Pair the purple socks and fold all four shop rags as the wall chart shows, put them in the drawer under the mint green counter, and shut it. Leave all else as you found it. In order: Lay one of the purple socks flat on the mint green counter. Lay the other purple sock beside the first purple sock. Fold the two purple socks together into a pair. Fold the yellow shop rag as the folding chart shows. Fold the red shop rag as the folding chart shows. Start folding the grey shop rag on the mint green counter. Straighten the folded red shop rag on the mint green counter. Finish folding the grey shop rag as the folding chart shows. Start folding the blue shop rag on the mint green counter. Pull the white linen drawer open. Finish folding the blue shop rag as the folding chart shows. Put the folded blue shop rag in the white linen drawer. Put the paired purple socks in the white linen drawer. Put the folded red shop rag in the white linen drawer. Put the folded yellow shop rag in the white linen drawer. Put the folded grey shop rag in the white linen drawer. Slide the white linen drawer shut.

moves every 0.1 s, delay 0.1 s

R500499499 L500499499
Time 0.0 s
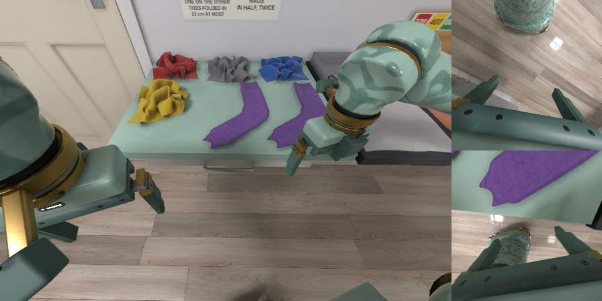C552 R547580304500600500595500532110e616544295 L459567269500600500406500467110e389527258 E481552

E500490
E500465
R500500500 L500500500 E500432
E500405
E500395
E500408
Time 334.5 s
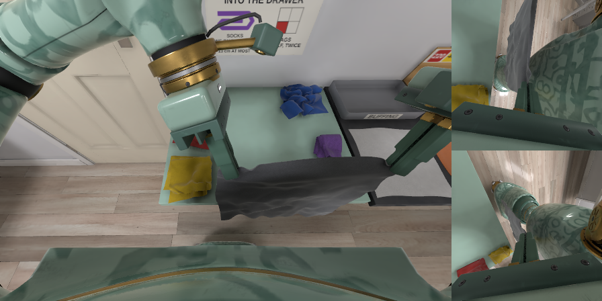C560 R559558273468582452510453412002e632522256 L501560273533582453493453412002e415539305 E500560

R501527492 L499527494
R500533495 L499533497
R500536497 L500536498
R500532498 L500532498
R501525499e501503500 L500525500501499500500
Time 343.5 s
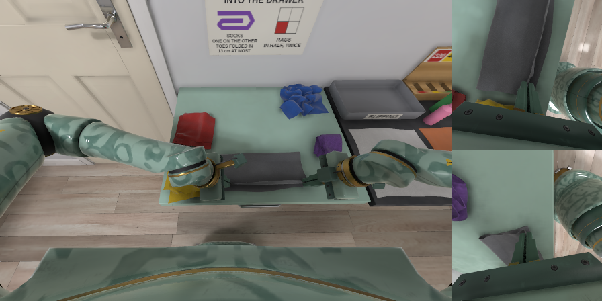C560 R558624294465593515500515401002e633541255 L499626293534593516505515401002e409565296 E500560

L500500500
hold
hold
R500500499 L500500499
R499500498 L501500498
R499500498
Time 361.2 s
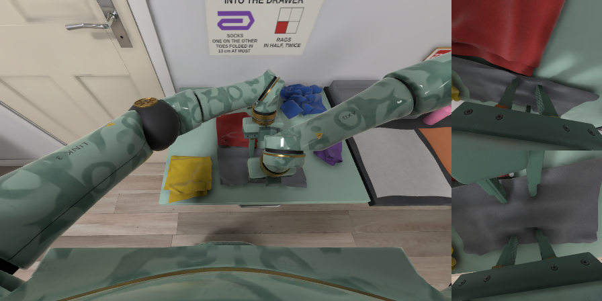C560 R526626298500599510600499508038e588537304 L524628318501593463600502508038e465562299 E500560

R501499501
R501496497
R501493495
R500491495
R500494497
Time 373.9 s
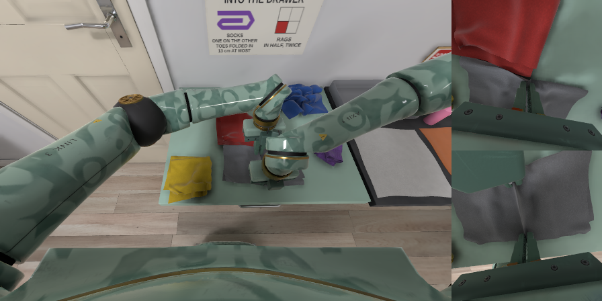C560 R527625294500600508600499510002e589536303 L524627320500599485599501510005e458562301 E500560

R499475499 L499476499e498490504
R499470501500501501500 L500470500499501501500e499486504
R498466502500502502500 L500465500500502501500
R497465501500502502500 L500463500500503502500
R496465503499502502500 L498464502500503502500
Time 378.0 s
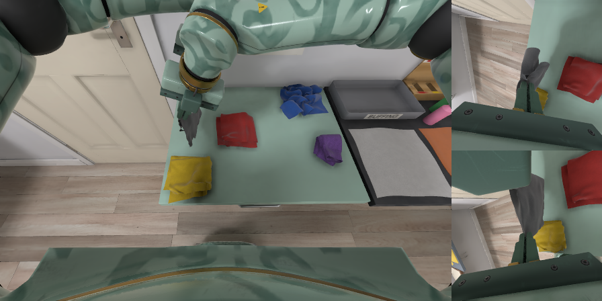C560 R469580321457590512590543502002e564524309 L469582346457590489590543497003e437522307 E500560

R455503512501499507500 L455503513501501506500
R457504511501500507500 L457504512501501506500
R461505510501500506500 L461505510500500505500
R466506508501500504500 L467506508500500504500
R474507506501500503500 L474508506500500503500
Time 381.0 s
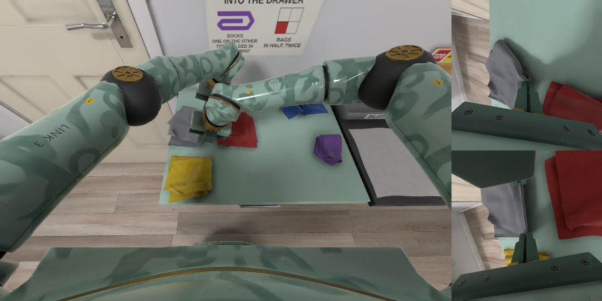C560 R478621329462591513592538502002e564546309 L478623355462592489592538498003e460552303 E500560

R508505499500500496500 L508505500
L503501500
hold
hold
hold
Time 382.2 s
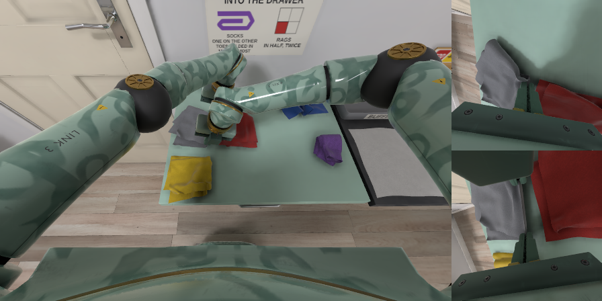C560 R482624329467594513595533502002e565545309 L482626355468594489595532498003e463553302 E500560

R499493499 L498491500
R497485500501500500500 L496481499501500500500
R493474500502500500500 L492468499
R491468500503501501500 L490459498501500501500
R489465500504501501500 L488454498502500501500
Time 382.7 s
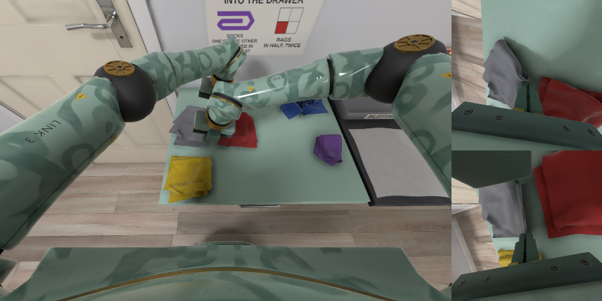C560 R481618329467593515594533502002e565541309 L481619355467594491595533498003e455548305 E500560

R489467500504501501500 L487454497502500501500
R487470500505500502500 L485456497502500502500e474473504
R485473500506501503500 L484459496502501503500
R483474501508501504500 L483459495503501503500
R481473501509501505500 L481457495504501503500
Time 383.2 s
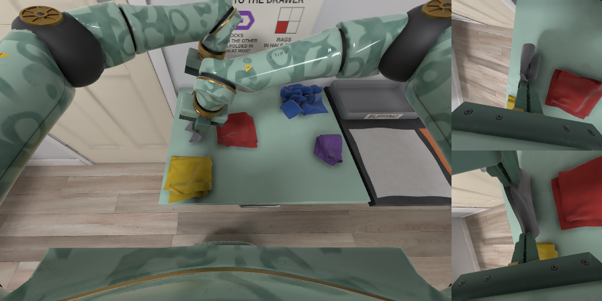C560 R474602329464591523593536504002e562532309 L474597354465594495594535499003e441533308 E500560

R479476500510501506500 L479460494504500504500
R478480501510501506500 L477464494504500505500
R476485501509501506500 L476473494503501505500
R474491501508500506500 L474482494503501505500
R469498501508500505500 L469491495502500506500
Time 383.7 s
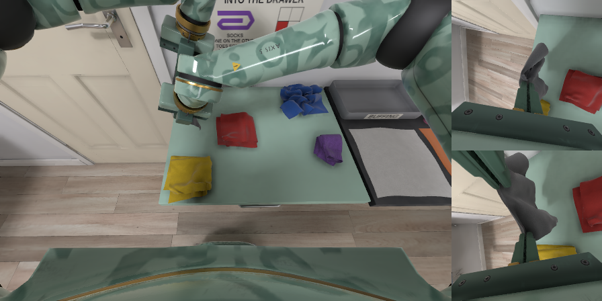C560 R463590330457582538590544509002e556527309 L464578351459591502591541500003e429519306 E500560

R465505501507500505500 L464497495502500507500
R460510501507500505500 L459501495502500507500
R459513501507500505500 L458502495501500507500
R465512501505500505500 L465502496501500506500
R475509500503500504500 L475501498501500505500
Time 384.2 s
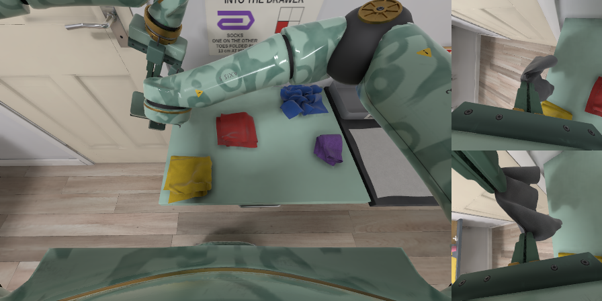C560 R445593331450572548586550514002e541533307 L445577349449586506586551501003e416515302 E500560

R488506499 L488499499
hold
R500502499
hold
hold
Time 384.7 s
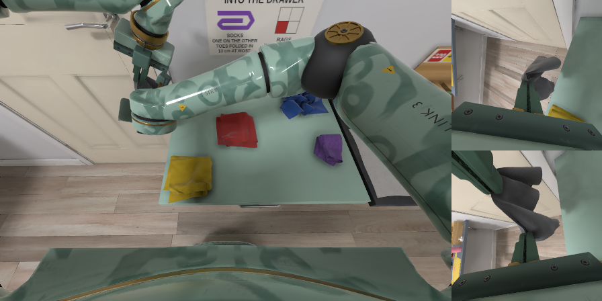C560 R438595332448568551584552516002e536537306 L438578348446584506584554501003e412515301 E500560

L500498500
hold
hold
hold
hold
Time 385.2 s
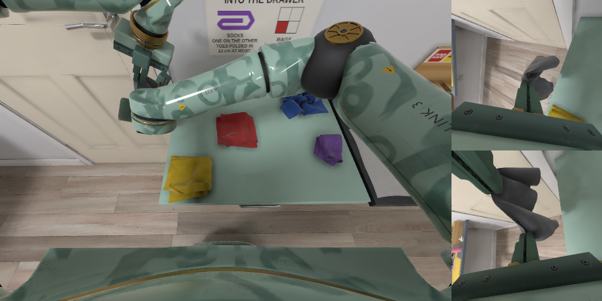C560 R438595332448568551584552516002e536537306 L438578348446584506584554501003e412515301 E500560

hold
hold
hold
hold
hold
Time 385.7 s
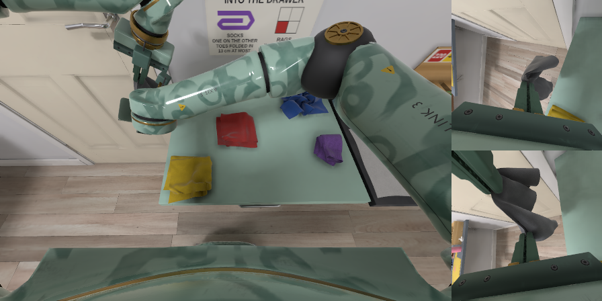C560 R438595332448568551584552516002e536537306 L438578348446584506584554501003e412515301 E500560

hold
hold
hold
hold
hold
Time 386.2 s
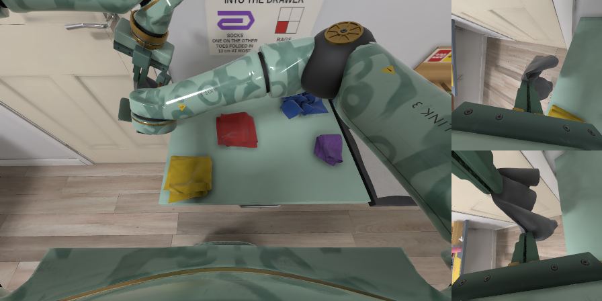C560 R438595332448568551584552516002e536537306 L438578348446584506584554501003e412515301 E500560

hold
hold
hold
hold
hold
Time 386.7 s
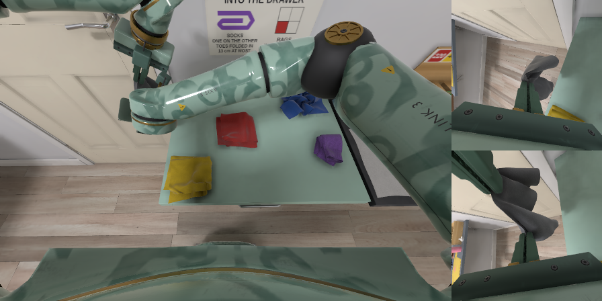C560 R438595332448568551584552516002e536537306 L438578348446584506584554501003e412515301 E500560

hold
hold
hold
hold
hold
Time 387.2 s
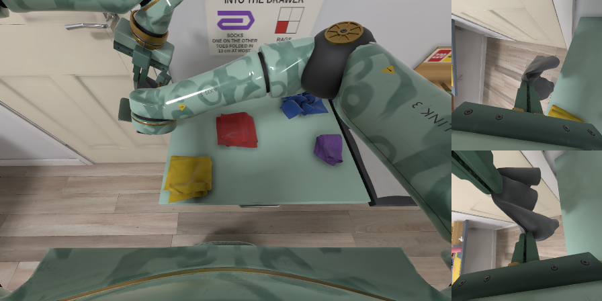C560 R438595332448568551584552516002e536537306 L438578348446584506584554501003e412515301 E500560

hold
hold
hold
R501504497497499499500 L500504502499500500500
R500506496494499499500 L500511505498499500500
R500508496491498499500 L500518508497499501500
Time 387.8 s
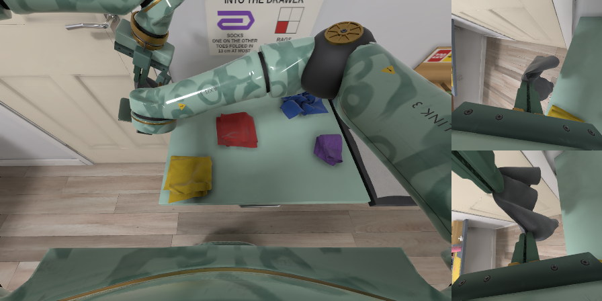C560 R438595331448570549584552515002e536537306 L438579349446584505584554501003e412515301 E500560

R500508496489497499500 L499522510496499501500
R500506496490497500500 L499521509497499500500
R500504496492497500500 L500516506498500500500
L500507503499500500500
R500501498498499500500
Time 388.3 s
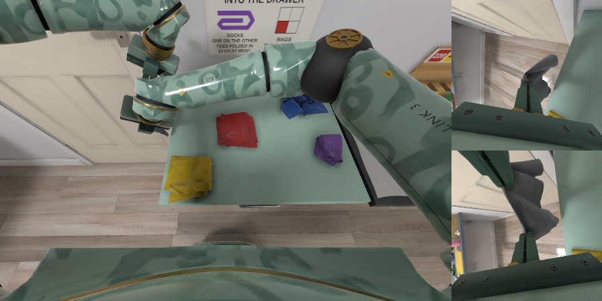C560 R438598329447577535584553511002e537539306 L438589352446584499584554499003e417522304 E500560

R500500499 L500499500
hold
hold
hold
hold
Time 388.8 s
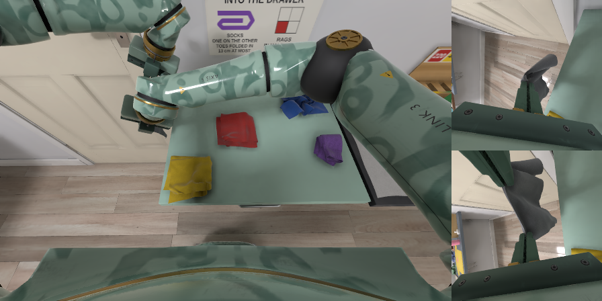C560 R438598330446577534584554510002e537540306 L438589353446584499584554500003e417523305 E500560

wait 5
R500512499 L500511500e499511501
R500524499 L500523500
R500533499 L500533500
R501533499 L502532500
R507526498 L508524499
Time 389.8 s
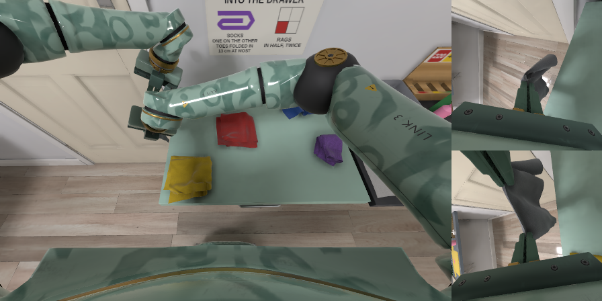C560 R438609330446577534584554510002e536545305 L438600353446584499584554499003e418529305 E500560

R514516499500501499500e511512501 L515515500500501498500
R524509499499502498500 L526508500500501497500
R531508499499502498500 L533506500500502497500
R534507500499502498500 L538505500499502497500
R534507499498502498500 L538506500499502496500
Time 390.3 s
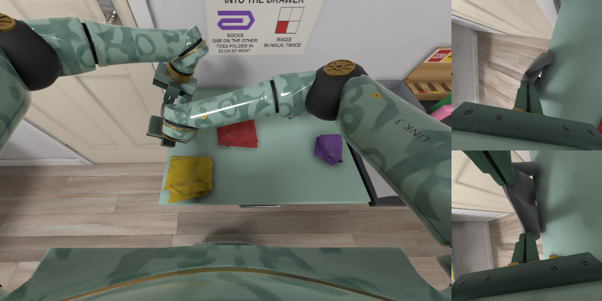C560 R448616330449578536585552508002e543550306 L449607353449586499586551498003e425535307 E500560

R531508499497502497500 L535506500499503496500
R528509499496503497500 L532507500499503496500
R526509499495503497500 L530508500498503496500
R526509499495503497500 L529508500498504495500
R525508498494502497500 L528509500498503495500
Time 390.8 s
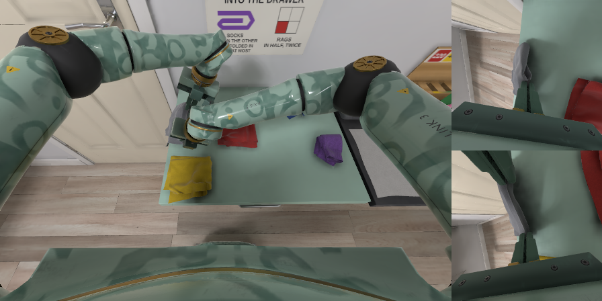C560 R464620330454582533588548501002e555549308 L467611353455589498589545492003e438540308 E500560

R524507498494502496500 L526510500499502496500
R523505498494500495500 L523513501499500496500
R523504498494498494500 L521516502498498495500
R521503498494496494500 L518517503498497495500
R519502499494495494500 L515516503499496495500
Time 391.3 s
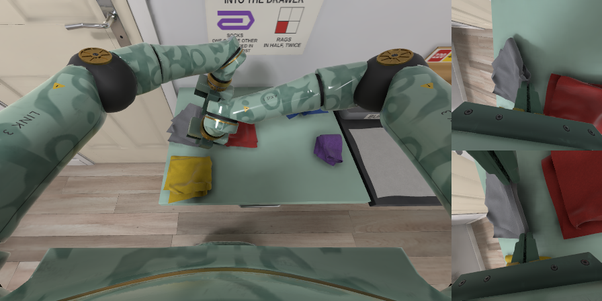C560 R476623329461589525591541497002e562547309 L479618354463593495593537491003e450546307 E500560

R516501499494495494500 L512514503499495496500
R514500499495496494500 L509512501499495497500
R511500499496497495500 L507509500499496498500
R508500498497497496500 L505506500500497498500
hold
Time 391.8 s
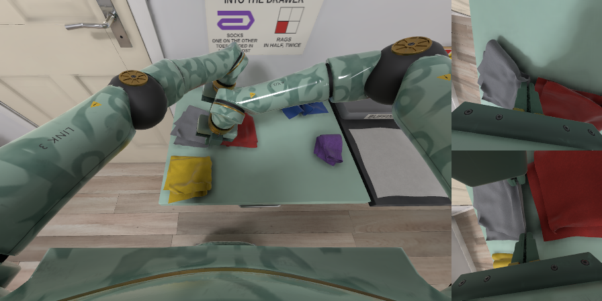C560 R483623329468594514595532501002e565543309 L484625354469594490595531498003e461552303 E500560

R502499499 L500501500
hold
hold
L500499500
R499499499500500500510 L500499500500500500510
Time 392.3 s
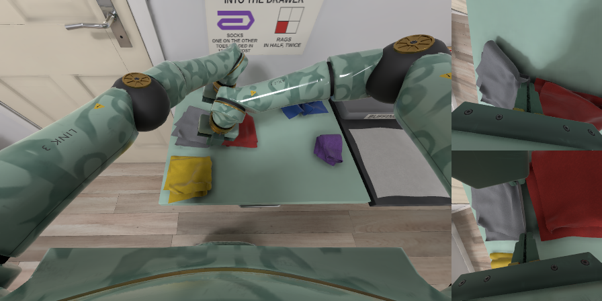C560 R484623329469594513595531502002e565542309 L484625355469595490595531498003e462553302 E500560

R498500499500500500507 L499499500500500500507
R497500500500500500506 L498500499500500500505
R497500500 L497500500
R497498500 L497499500
R498494498 L499495500499500499500
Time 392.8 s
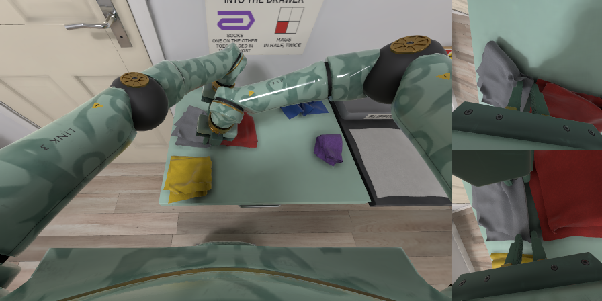C560 R483624329469594513595531502018e564542309 L483625355469595490595531498018e462553302 E500560

R500488497501500500500 L500489500499500498500
R502481496 L502481501499500497500
R503477495501501500500 L502476502499501497500
R502478495 L503476501499501496500
R502481496500501500500 L501478501499501496500
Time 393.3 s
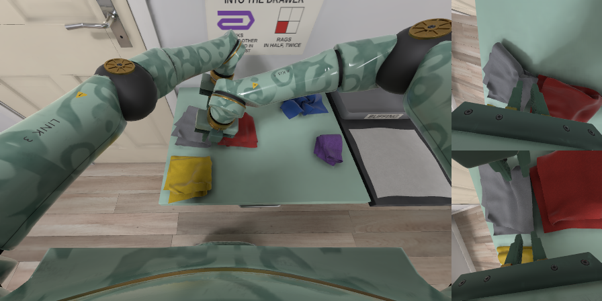C560 R484615327469594515595531501018e566538309 L484618356473596488596527497018e458549304 E500560

R500486497500502500500 L498481501499502495500
R500491497499503501503 L495484501499503495503
R500494497499503501500 L490486501499506495500
R500495497498504502500 L485487501499508494500
R500495497498505502500 L481487501499511493500
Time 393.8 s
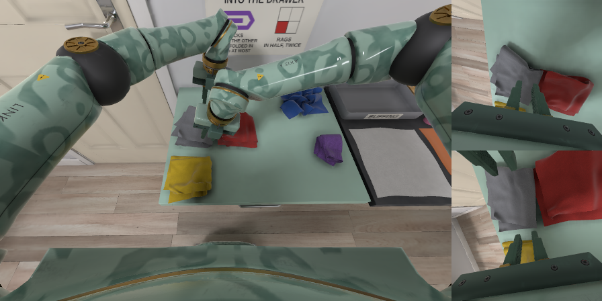C560 R484610325469594515595532497021e568534309 L481609356481597488598518490021e448543307 E500560

R499495497498505502500 L477487501499512493503e463496501
R499495497498506502500 L475488500499513494500
R500496497497506503503 L473489500500515493500
R500497497497507503500 L473490501500516493500
R500497498497507503500 L473491501500516493503
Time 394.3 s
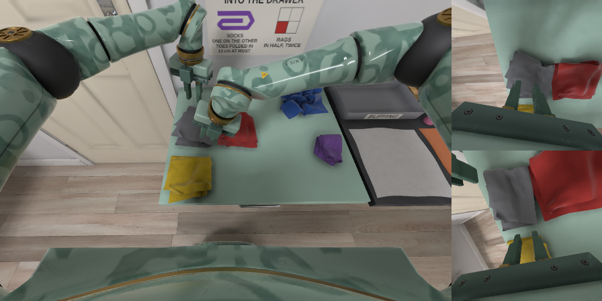C560 R484608324466593514592536486024e570534309 L469603357491599491594506467024e429540308 E500560

R500497498497507503500 L474492501500516494500
R500498499497507503500 L476493500501516494500
R500499499497506503500 L479495500501516495500
R500499499497506502500 L482497499501515495500
R499499499497506502503 L484499499501514495500
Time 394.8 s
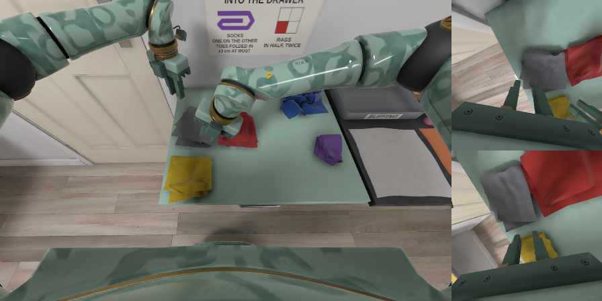C560 R484607324463592513588539473024e572536308 L457600357499600493581497441027e414538304 E500560

R499499499497506502500 L485499498501514496503
R499499500497506502500 L487500497501515496500
R499500500496507502500 L487500497501516496500
R498500500496507502500 L487500495502516496500
R497500500496507502500 L487500494502517496500
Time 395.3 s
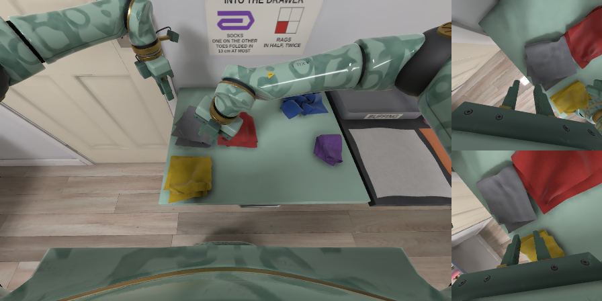C560 R483607324461591512582540460027e573538308 L449600356505600494561493421030e405538301 E500560

R496499501497507502500 L487500493502518496500
R496499501496507502500 L487501493503518496500
R496500501496507502500 L487501493503518496500
R496500500496507501500 L488501492503518496500
R496499501496508501500 L488501491503519496500
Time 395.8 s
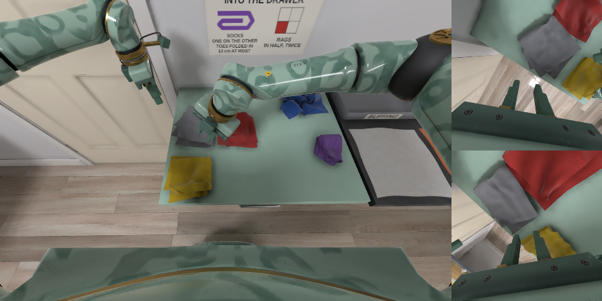C560 R481607324460591510575539447027e572540308 L442601353511599496532493405030e396538296 E500560

R496499501496508502500 L488501491503519497500
R496500501496507502500 L488501490503519497500
R496500501496507502500 L489501490504518497500
R495499501496507502500 L489501490504518497500
R495499501496507502500 L489501490504518497500
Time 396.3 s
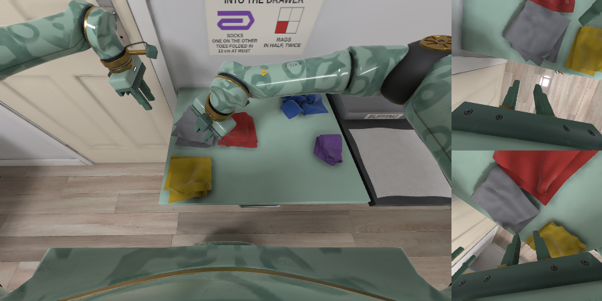C560 R479607325459591509566537434027e571542308 L436602348516599498498498400030e388539290 E500560

R495499501496507501500 L490501490504517497500
R496500501496507501500 L491501490504516497503
R496500501497506501500 L491501490504516498500
R496499501497506501500 L491501490503515498500
R496499501497506501500 L493501491503514498500
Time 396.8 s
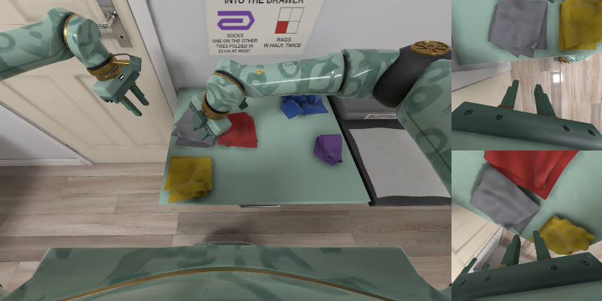C560 R477607326458590508557533425027e569544308 L431603343520598499468506405033e381539284 E500560

R496499501497505501500 L493501492503513498500
R496500501497505501500 L493501492503512498500
R496500501497504501500 L494501492503511499500
R497499501498504501500 L495501493503510499500
R498499501498504501500 L496501494503509499500
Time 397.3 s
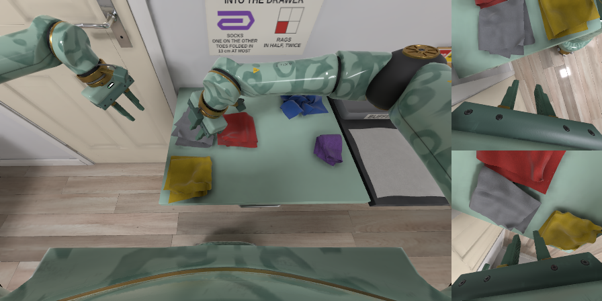C560 R474607327457590506549529418027e567545308 L428604339523597500448512415033e377539279 E500560

R498499500 L496500495502507499500
R498500500499502500500 L497500496502505499500
R499500500499502500500 L498500497501504499500
hold
R500499500 L500499499500501500500
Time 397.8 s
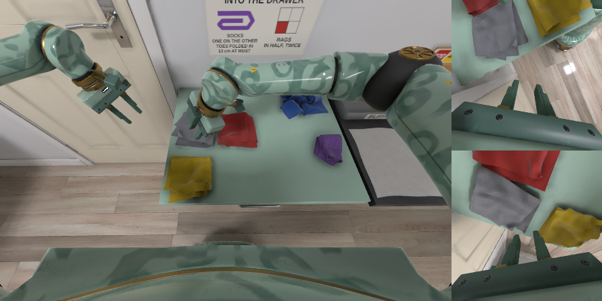C560 R474607327457590506545527415027e567546308 L426604337525597500439516422033e375539276 E500560

hold
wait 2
R507497496500499499500 L503501503501503501497
R515495493501498498500 L506503506502506503494
R526492490501497496500 L512506510502510504500
R533490487502497495500 L516508513503512505497
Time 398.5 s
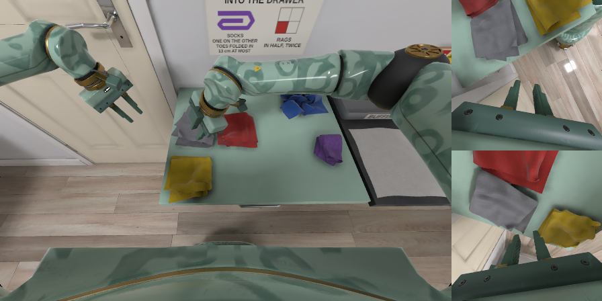C560 R476606326458590506546527416027e569545308 L427605338523597500436515425027e376539278 E500560

R537490488502496494500 L517509514503514506500
R537491491501495493500 L518509513503514506500
R535493495501495493500 L519510511502514506500
R534495498502494493503 L519511509502514506500
R535496500502493493500 L521512508502515506500
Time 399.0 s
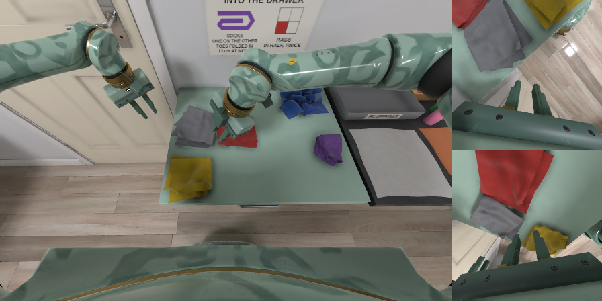C560 R494602321467594506555525420027e582537306 L436610345513599499418511443024e386540289 E500560

R535495500502493493500 L522512507502515506500
R532496499501493493500 L522513506502514506500
R529496500501494494500 L520514506501513505500
R522498500501495495500 L517514504501510504500
R514499500501497497500 L513513503501506503500
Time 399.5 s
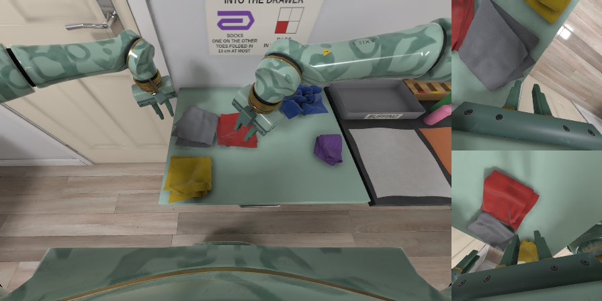C560 R511600322477597507567521429030e592530302 L447617349503600499406502467024e399542297 E500560

R507499499500498498500 L508513501
L505512500500501500500
R500499500 L502507499
hold
hold
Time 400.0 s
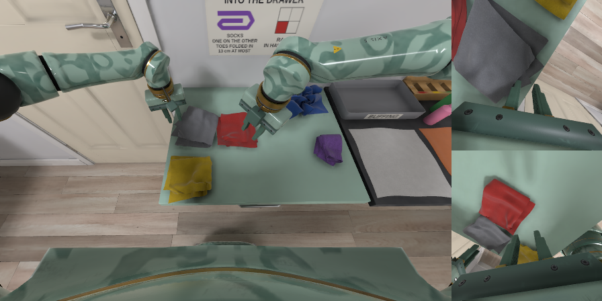C560 R515599322479598506570519431030e594529301 L451623350500600500404500473024e404545300 E500560

hold
R500500499 L500503500
L499507501
L499511501
L499512501
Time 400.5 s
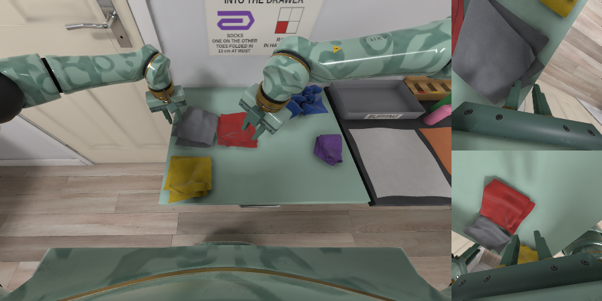C560 R515599322479598506570519431030e594529301 L451625350500600500404500472024e404546300 E500560

L500511500
L500508500
hold
hold
hold
